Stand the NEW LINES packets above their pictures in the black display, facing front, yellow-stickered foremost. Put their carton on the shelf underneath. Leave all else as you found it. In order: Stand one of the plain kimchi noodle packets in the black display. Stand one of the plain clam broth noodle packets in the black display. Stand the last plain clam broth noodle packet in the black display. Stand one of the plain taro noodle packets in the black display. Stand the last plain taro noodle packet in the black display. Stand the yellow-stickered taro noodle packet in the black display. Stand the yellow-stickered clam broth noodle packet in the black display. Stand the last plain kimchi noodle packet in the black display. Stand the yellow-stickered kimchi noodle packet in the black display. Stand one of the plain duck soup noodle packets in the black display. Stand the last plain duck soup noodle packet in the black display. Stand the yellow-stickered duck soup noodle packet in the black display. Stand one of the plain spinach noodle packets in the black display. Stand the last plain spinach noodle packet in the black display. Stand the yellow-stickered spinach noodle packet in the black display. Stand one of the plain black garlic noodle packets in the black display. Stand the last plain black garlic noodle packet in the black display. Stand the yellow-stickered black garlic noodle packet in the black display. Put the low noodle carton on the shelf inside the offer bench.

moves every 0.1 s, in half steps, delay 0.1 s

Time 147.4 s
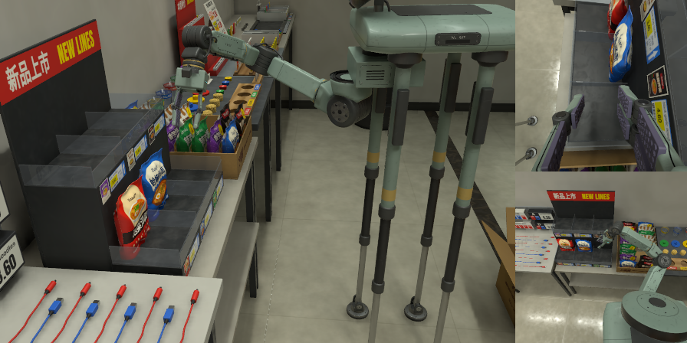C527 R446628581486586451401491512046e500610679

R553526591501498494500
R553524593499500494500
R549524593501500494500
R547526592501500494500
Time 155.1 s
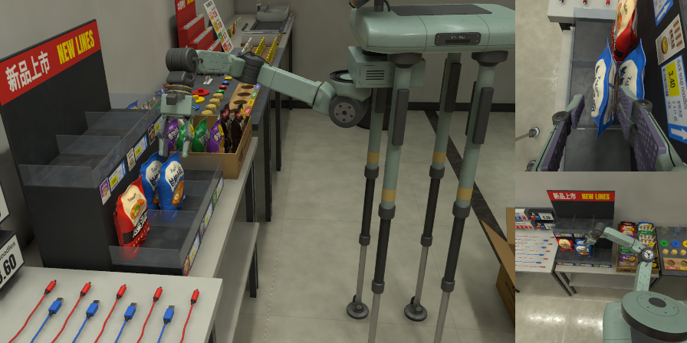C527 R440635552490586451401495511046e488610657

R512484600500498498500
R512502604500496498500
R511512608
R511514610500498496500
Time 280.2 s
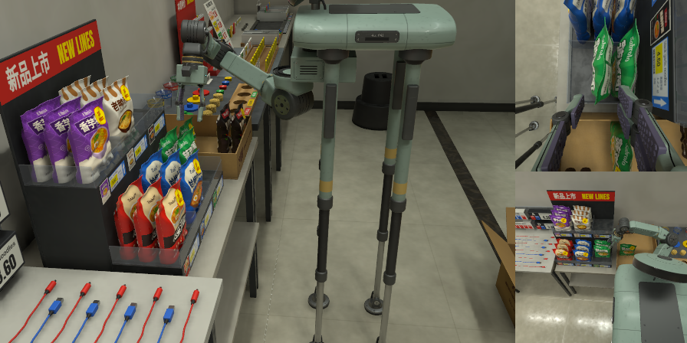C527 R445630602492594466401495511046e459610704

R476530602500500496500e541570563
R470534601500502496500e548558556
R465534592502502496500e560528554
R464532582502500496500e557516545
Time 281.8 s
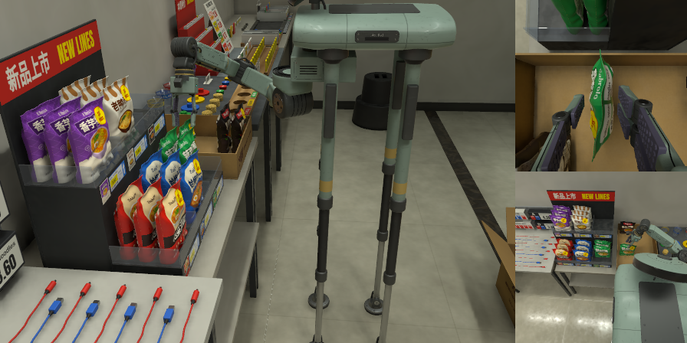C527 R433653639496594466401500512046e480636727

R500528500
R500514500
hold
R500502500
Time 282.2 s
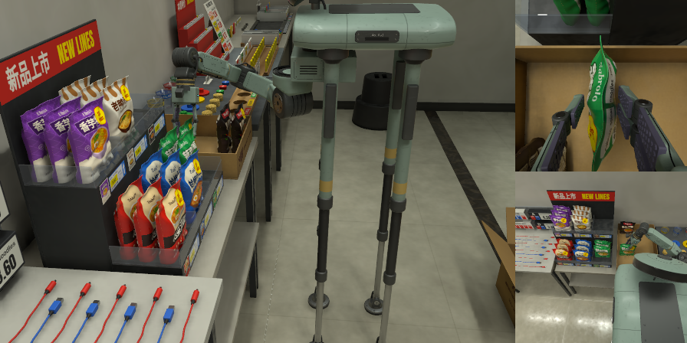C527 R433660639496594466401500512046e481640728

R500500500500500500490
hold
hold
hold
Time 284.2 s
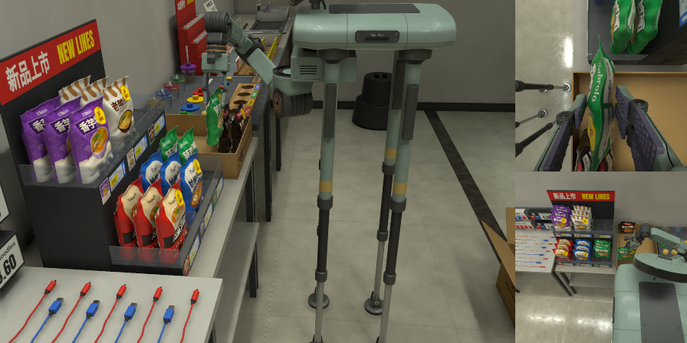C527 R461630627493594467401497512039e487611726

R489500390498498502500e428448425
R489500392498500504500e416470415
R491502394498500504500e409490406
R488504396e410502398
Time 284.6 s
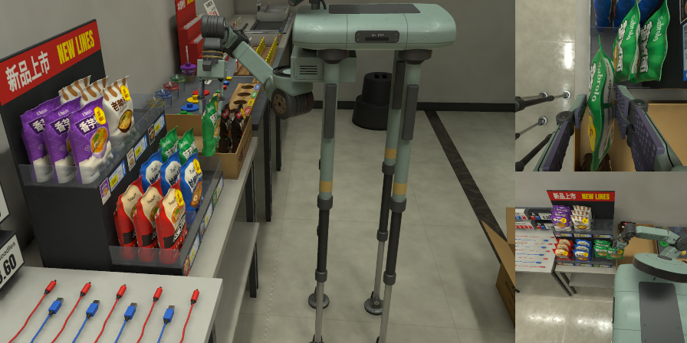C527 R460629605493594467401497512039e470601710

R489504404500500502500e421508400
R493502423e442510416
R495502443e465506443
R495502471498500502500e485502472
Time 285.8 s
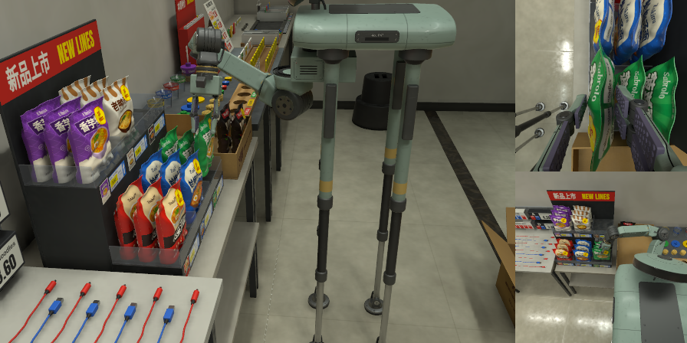C527 R457636580491594467401495512039e450605687

R498550500
R498538500
R498522502500498500500
R498510502500498502510
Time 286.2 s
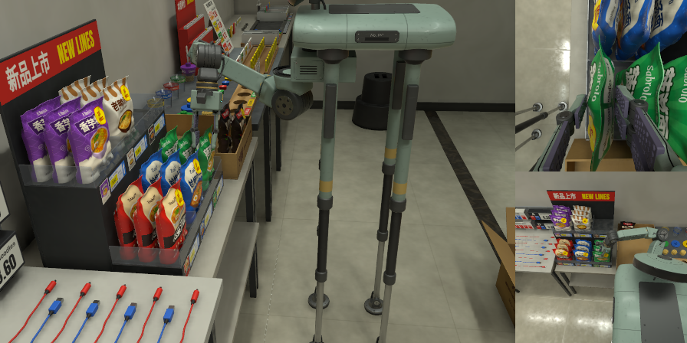C527 R457646580492594467401495511039e449608688

R500502500500500500507
R500500500
hold
R500496502
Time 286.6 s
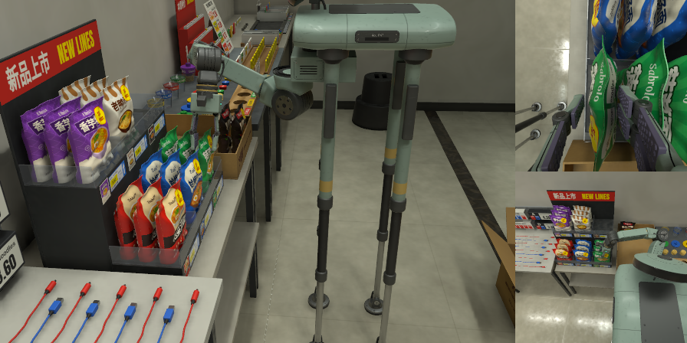C527 R456647581492594467401495510046e449609688

R504478515
R506456531
R506436549
R503426561
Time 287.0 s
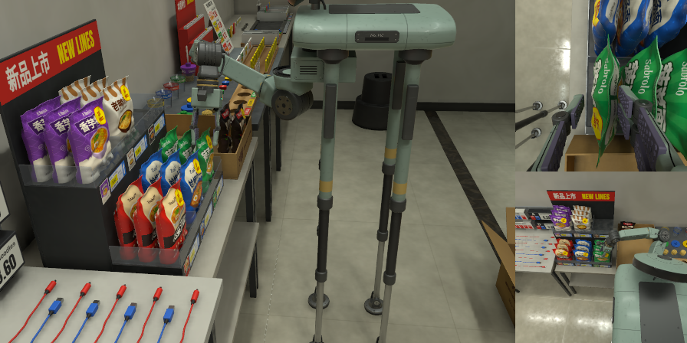C527 R457642584492594467401495510046e451608691

R491438575498500500500e530516554
R475460590e530540566
R454488595496500498500
R441506592496500500500
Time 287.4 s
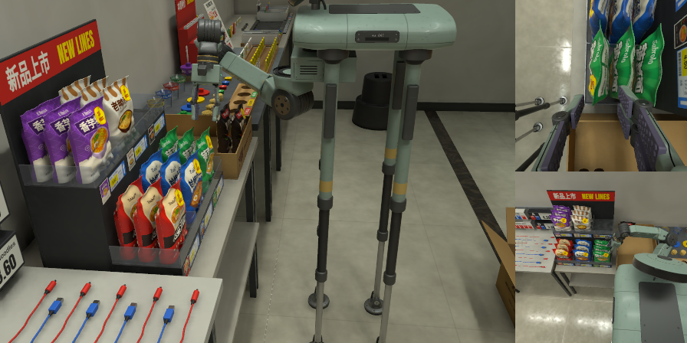C527 R454629603492593465401495511046e460615707

R429516584496500500500
R420518579496500500500
R413518570496500498500e536528539
R408516561496502500500e531510528
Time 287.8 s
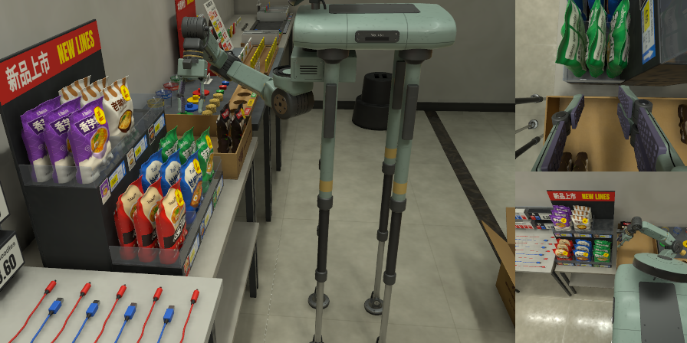C527 R441631619492592461401496511046e465626715

R403514553496502500500
R398516546496500500500
R397516538496500500500
R395516534496502502500
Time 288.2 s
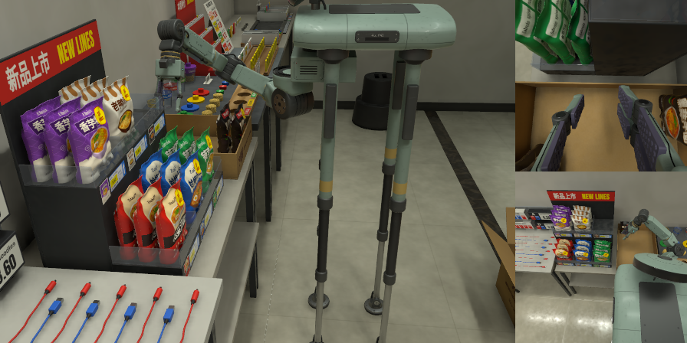C527 R420634631494590457401498511046e468630718

R391516531496502502500
R389516531496502502500
R394516529496502502500
R394516529496502502500
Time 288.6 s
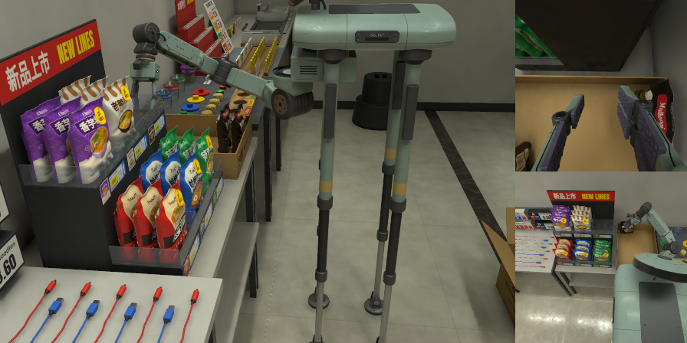C527 R398637638494589454401499511046e462631713

R396516528
R402514526498500502500
R425510519498500502500
R446508514498502502500
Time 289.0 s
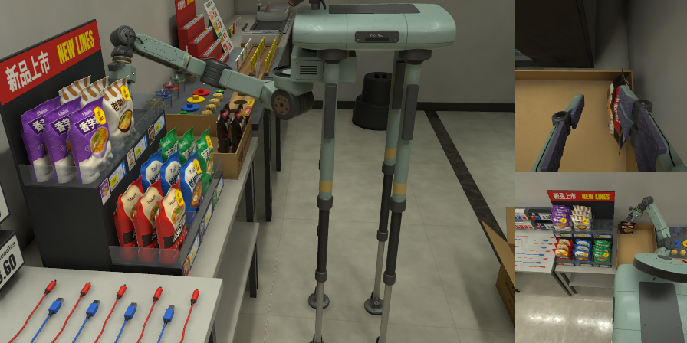C527 R376640645495587451401500511046e454629703

R471504507
R490502501
hold
hold
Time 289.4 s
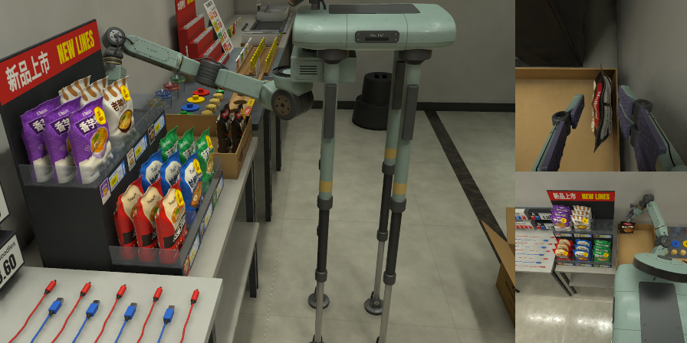C527 R369641647494586450401500512046e451628699

hold
Re503484504
Re509468507
Re513462510
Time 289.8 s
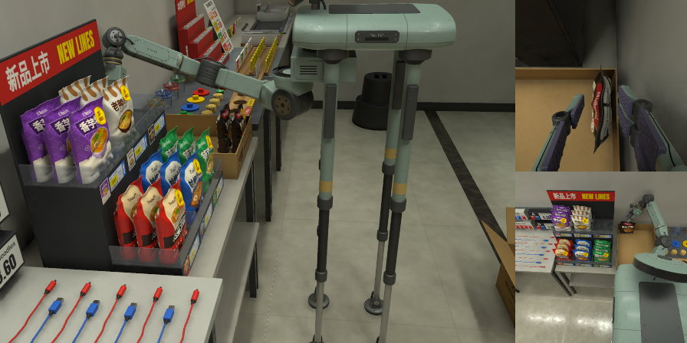C527 R369642647494587450401500512046e451627700

Re519452512
hold
hold
Re502490500
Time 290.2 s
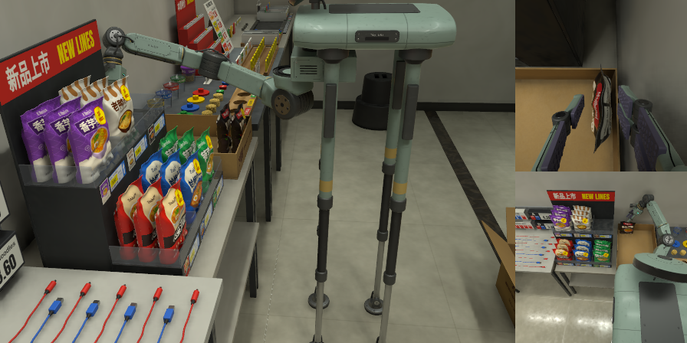C527 R369641647494587450401500512046e454620701

hold
hold
hold
R500524500
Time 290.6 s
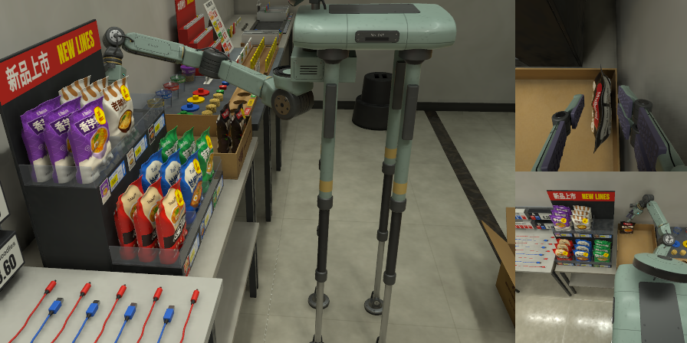C527 R369641647494587450401500512046e454619701

R500546500
R498560500
R498562498
R500554498
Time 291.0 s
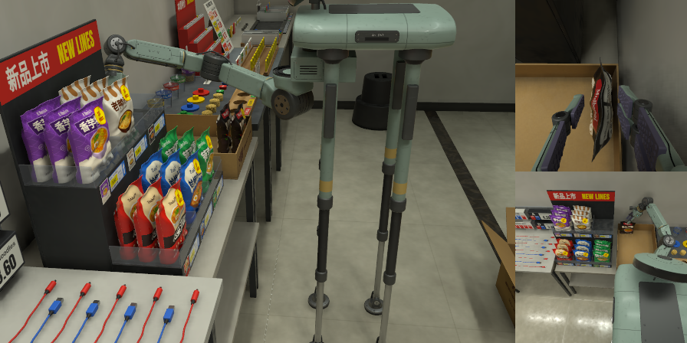C527 R368652647494587450401500512046e455625704

R502544500
R500528500
R500516500
hold
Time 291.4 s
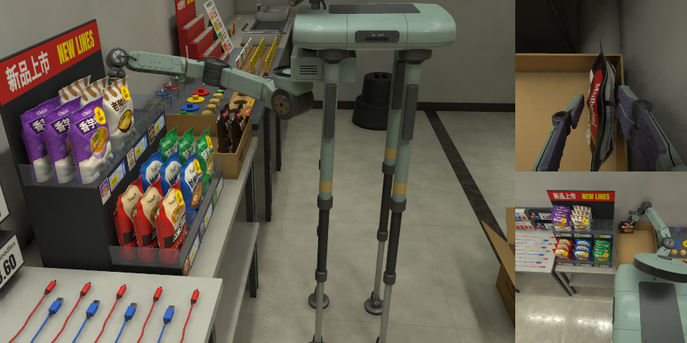C527 R368659647494587450401500512046e455628705

hold
R500498500500502500490
hold
R500500500
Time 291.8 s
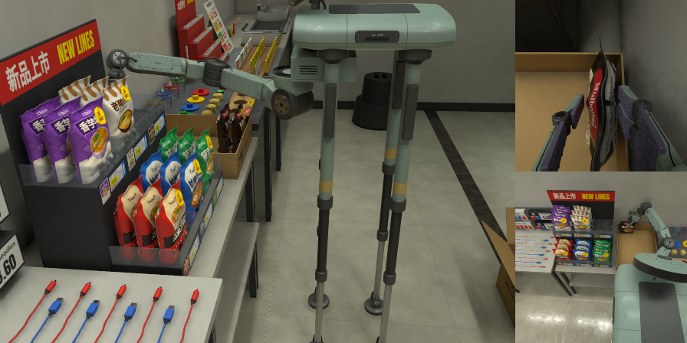C527 R368660647493587450401500513045e456629706

hold
hold
hold
R500496500
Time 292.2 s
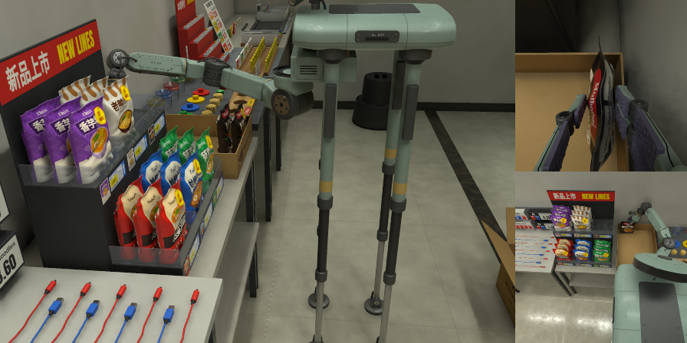C527 R368660647493587450401500513040e456629706

R500476500
R502450498
R506422499
R510406499
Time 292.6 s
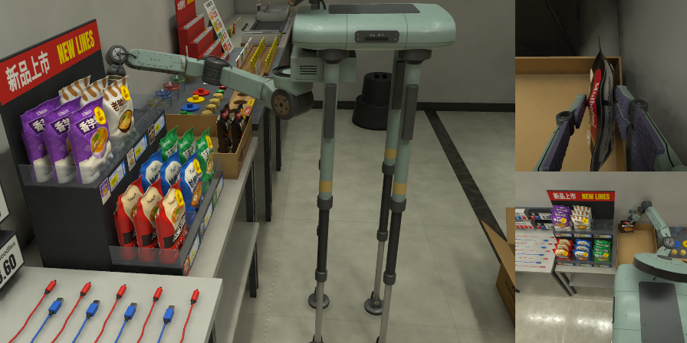C527 R369655647493587450401500513039e455626705

R518394498
R527396497
R537396496500498502500
R545402495
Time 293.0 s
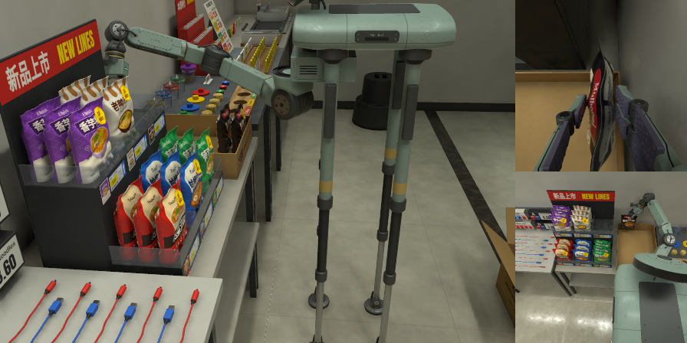C527 R372633646493587450401500513039e456615702

R557408493500500502500
R567420492502500502500
R576424491
R578426487500500502500
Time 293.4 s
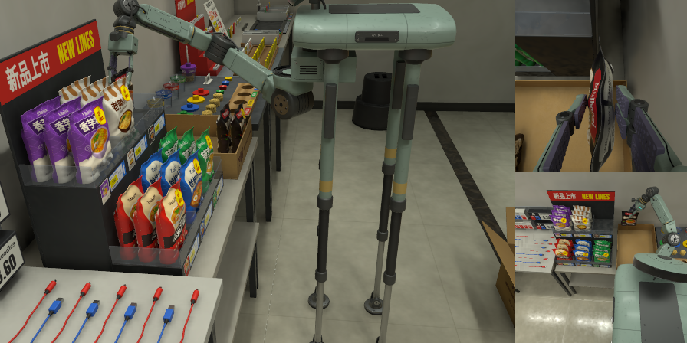C527 R384613645491587451401497513039e462605705

R571422482
R561416475500498502500
R545408465500498502500
R525408457500500502500
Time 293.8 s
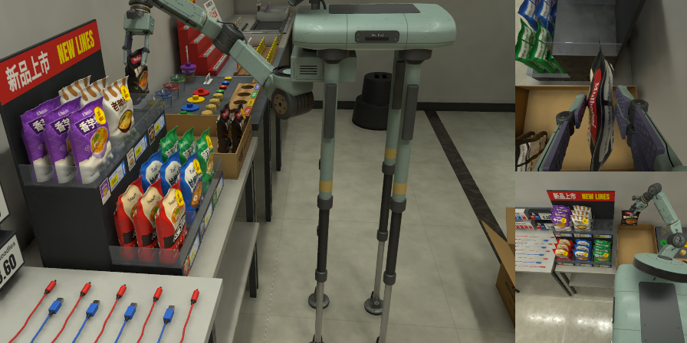C527 R400596641490587451401495513039e470596706

R509416439500500504500e479454437
R499430421e466468427
R493458408500500504500e466478429
R490480398500500504500e462492431
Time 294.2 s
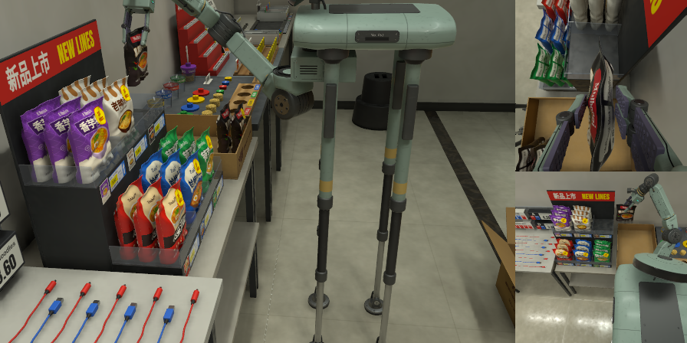C527 R403578628488587452401494512039e466587693

R491496392500500504500e464500435
R491504392499500506500e463506437
R492512400499500506500e467512444
R493516407500500504500e474508449
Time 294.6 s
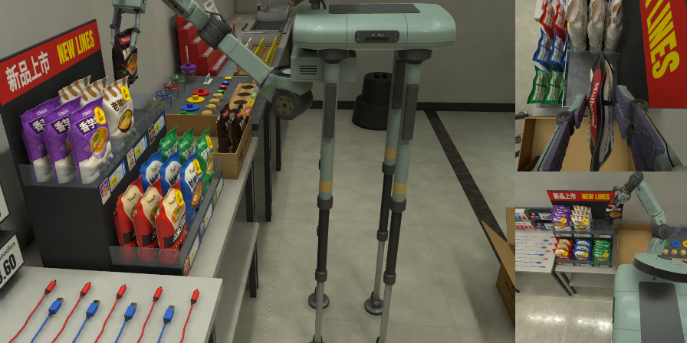C527 R401576605486587452401490512039e458586679

R495514425500500504500e483504458
R498510449e485508470
R499504476e490508483
R499500494
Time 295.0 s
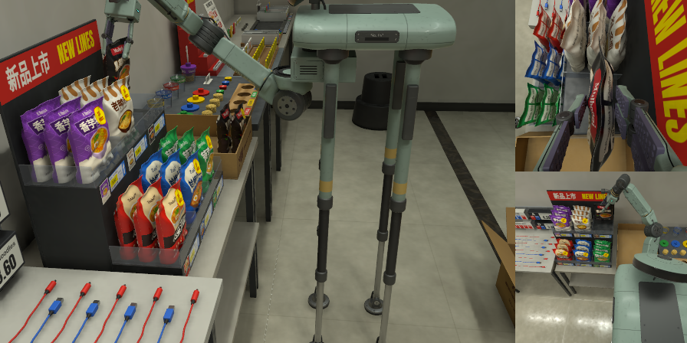C527 R399579589484586452401488512039e453587669

hold
hold
R494526501
R488552503
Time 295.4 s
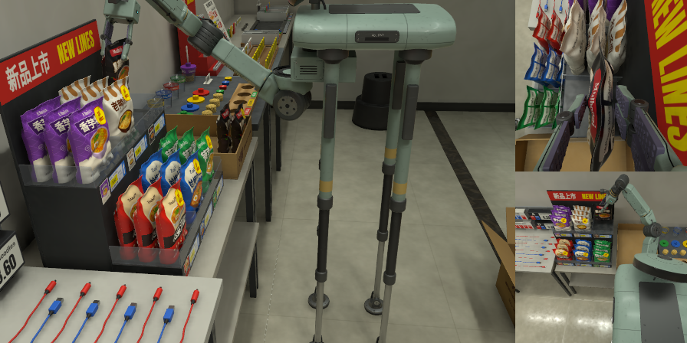C527 R399579588484586452401488512039e453588668

R481564506500498500500
R477562505
R469546504500498500500
R465526504
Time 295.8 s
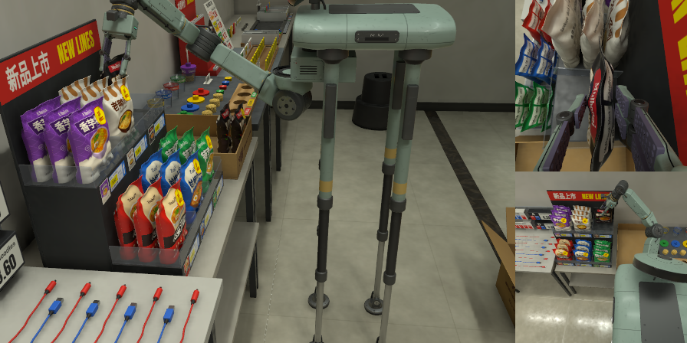C527 R396592588484586452401488511039e450595674

R477512503
R492506501500500500510
R500502500500500500506
R500502500
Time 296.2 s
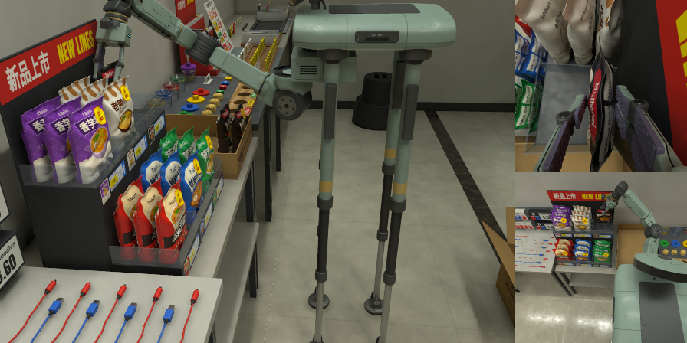C527 R391596589485586451401488510041e448597673

hold
R502496502
R505478513
R507456525
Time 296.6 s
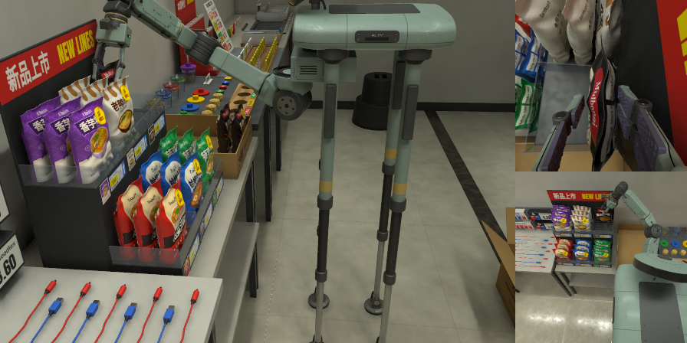C527 R391596589485586451401488510046e448597673

R514434538
R516422548
R518426565
R519446577
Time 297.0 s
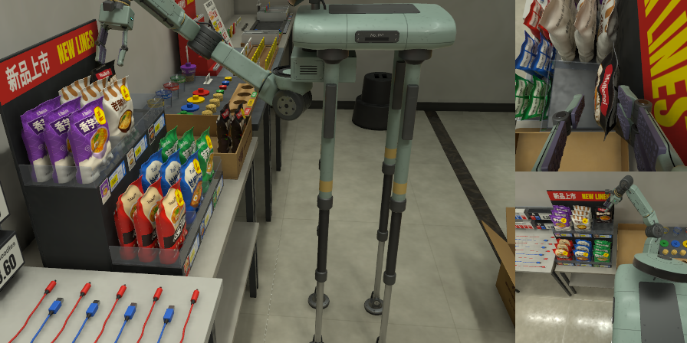C527 R393583597485586451401488510046e452591673

R520490587500502498500
R521530589
R526556588500500496500
R535562581
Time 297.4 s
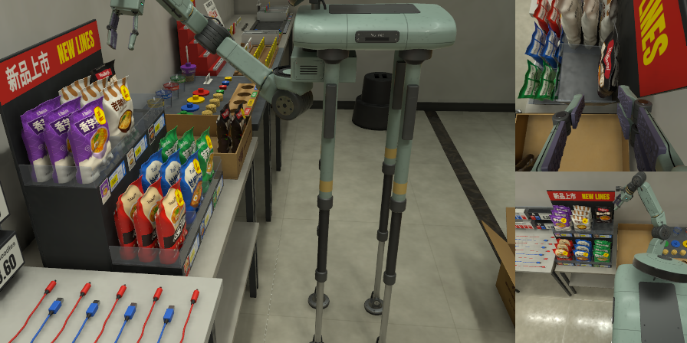C527 R398579615484586451401488511046e457591685

R545564576500500496500
R550562572501500494500
R554562569e544554582
R561564564498500496500e559546582
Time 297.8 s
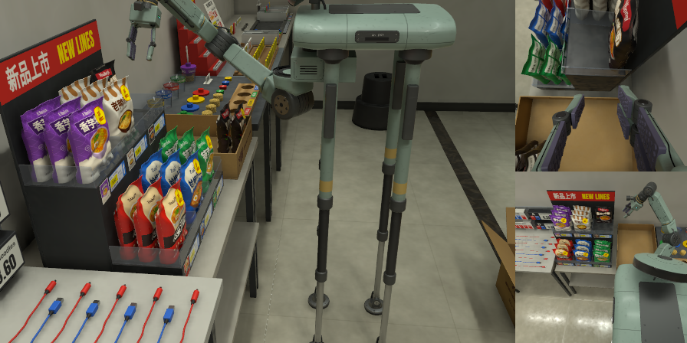C527 R407592632486586451401491512046e463603705

R567562561498500496500e573532577
R570562557501498494500e582526570
R570562555501498494500
R570562555
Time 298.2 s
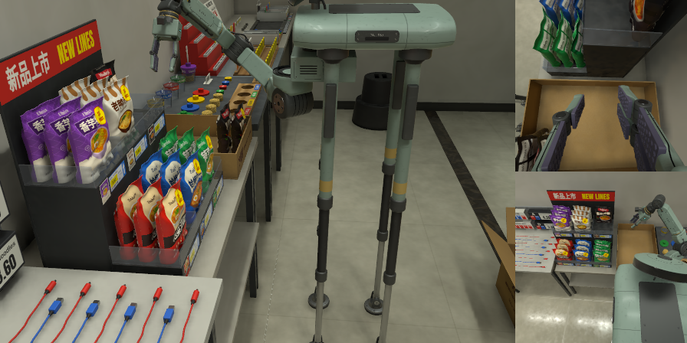C527 R423607646488586451401493512046e483614725

R572562555500500496500e571558549
R572560555501500494500e591538545
R572560555e598536540
R572560555498500496500
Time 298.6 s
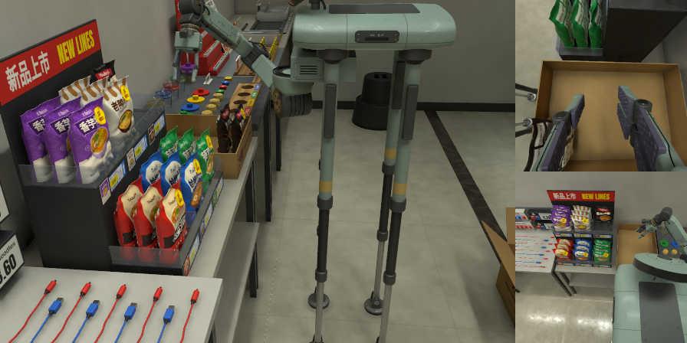C527 R437619657490587451401495512046e497622733

R570560555498500496500e596552526
R570560555501500494500e607538519
R568556551e598538510
R561550546e597526502
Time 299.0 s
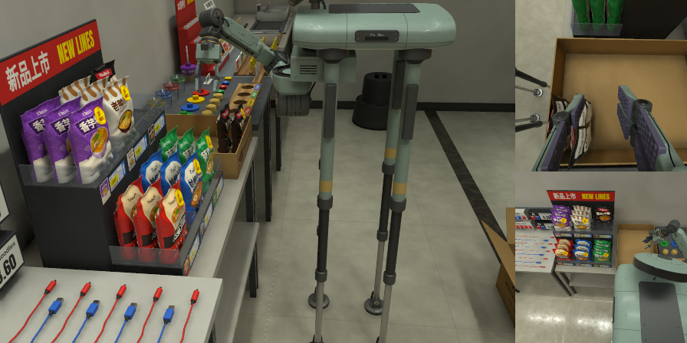C527 R452632669492586450401498513046e519633738

R548540538500500496500e579516497
R535528526e553512496
R516516514e522510499
R503504504
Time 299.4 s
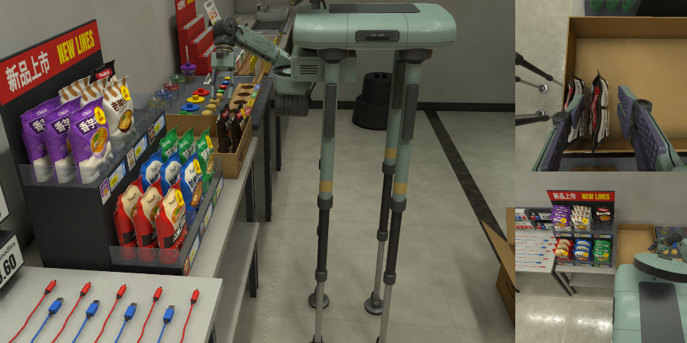C527 R463641677493586450401499513046e536638738

hold
hold
R500524500
R500548500
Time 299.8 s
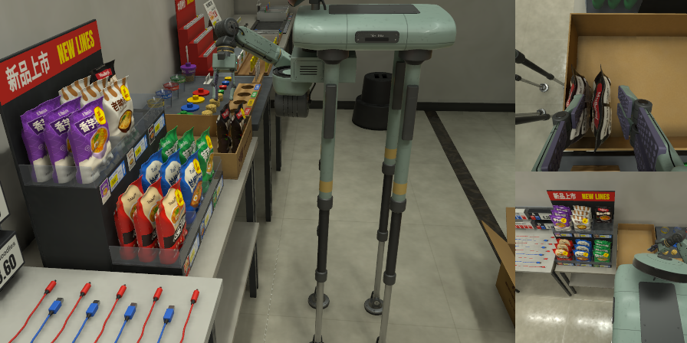C527 R464641677493587451401500513046e537639738

R500558500
R500560500
R500556500
R500546500
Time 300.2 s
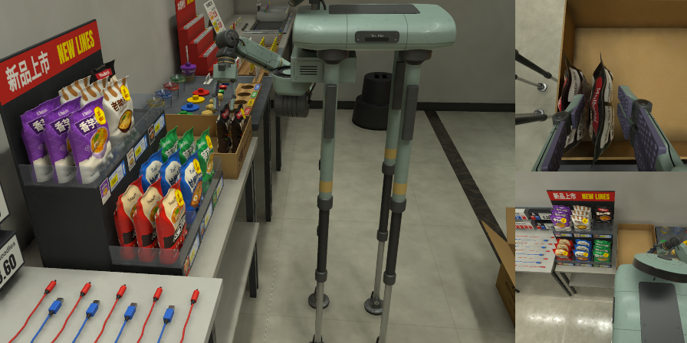C527 R464653677494587450401500513046e539648737

R500528500
R500514500
hold
hold
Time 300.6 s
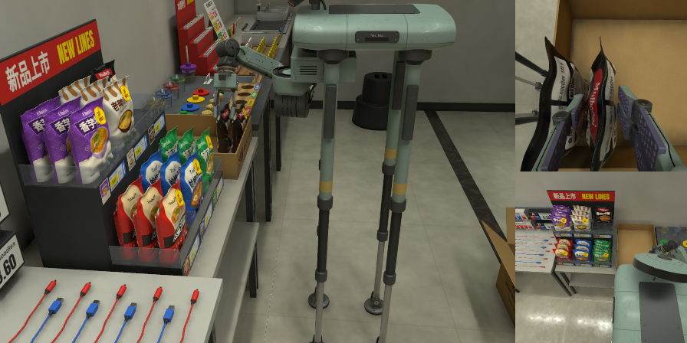C527 R464660677493587450401500513046e540653736

R502500500500500498491
hold
R500500500500500500500
hold
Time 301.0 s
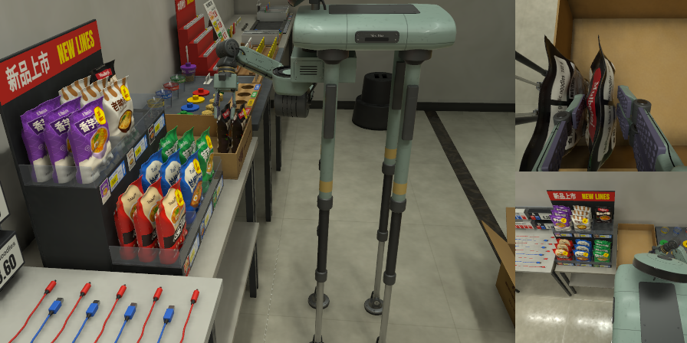C527 R464660677494587451401500513043e540653736

hold
hold
R500496498
R500474496500500500496
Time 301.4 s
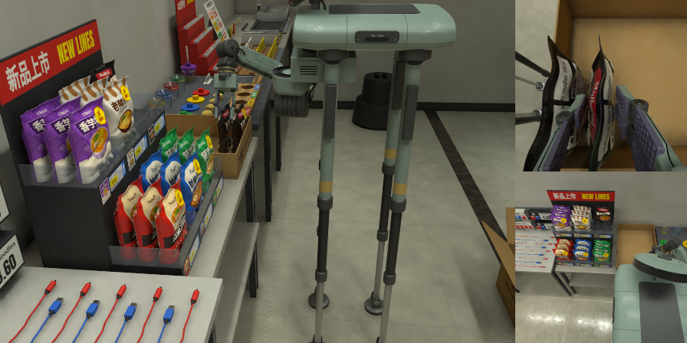C527 R464660677494587451401500513040e540653736

R499448494
R498424484e479438510
R498408469e473420509
R496406453
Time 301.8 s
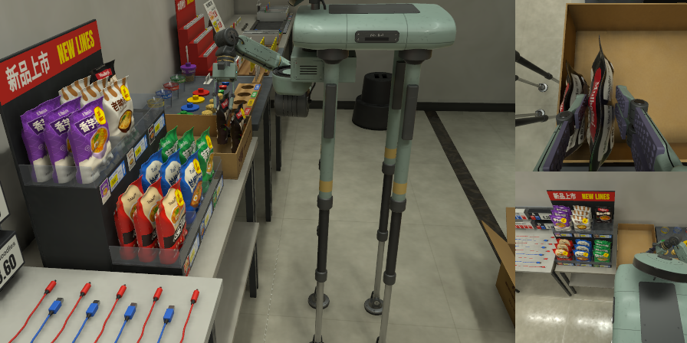C527 R464647674494587451401500513039e537644738

R493410443498500502500
R492414433
R493422425
R492426416500500502500e452412482
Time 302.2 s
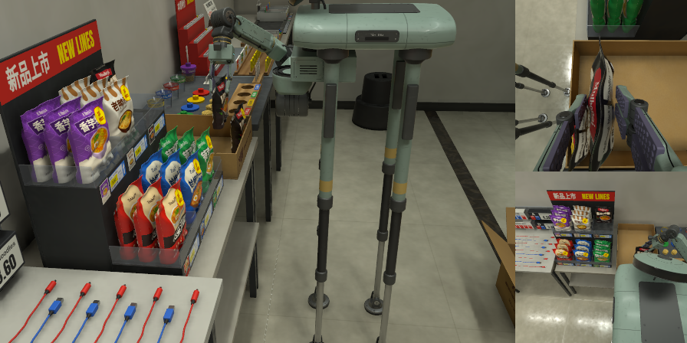C527 R462628661493587451401500513039e528627738

R492434416e455416476
R488436416e451422472
R484434413e448420465
R480434417498500502500e432436462
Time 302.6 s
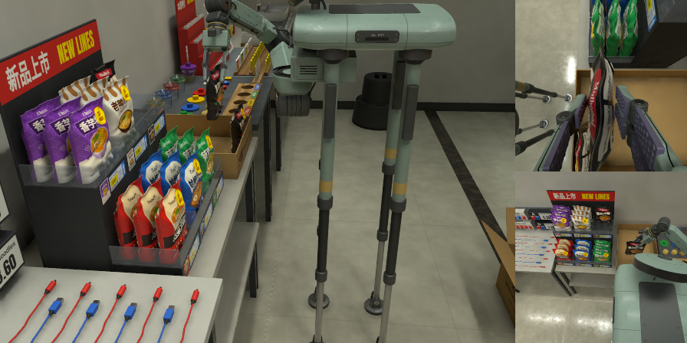C527 R460613643493587451401499513039e516607733

R476432418e400460458
R467432423e379478451
R460434429500500502500e378484441
R452430432e390478428
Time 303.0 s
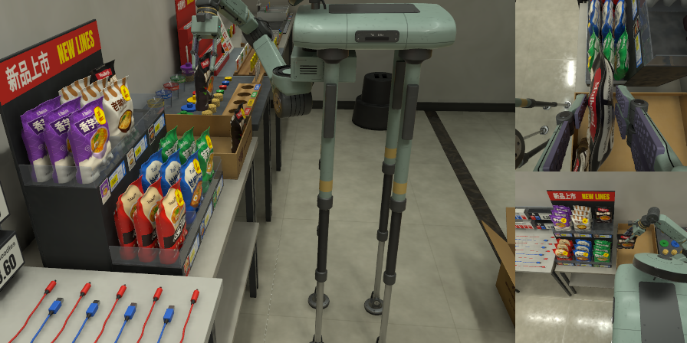C527 R453598625492587451401498512039e496596723

R443432437e406476424
R433440441498500502500e423474422
R422450442498500504500e427482419
R416462442e437484418
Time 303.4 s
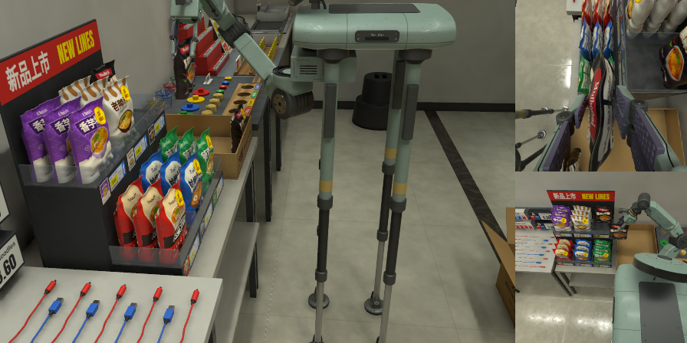C527 R438583610492587451401497512039e470590702

R413472439e440488414
R411482439500502504500e442496412
R411492439
R416500442
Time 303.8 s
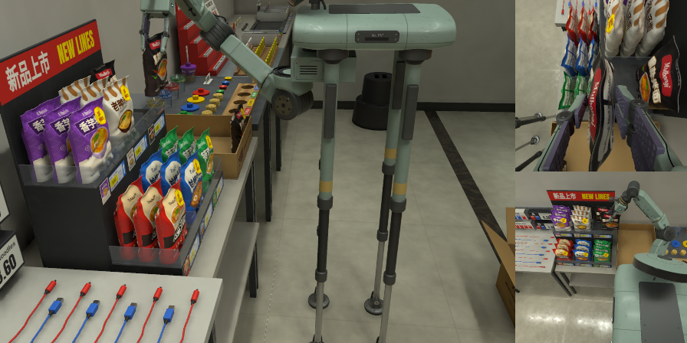C527 R422578599491587451401497512039e460588687

R422502446500500504500
R440504461
R457504473
R477504487
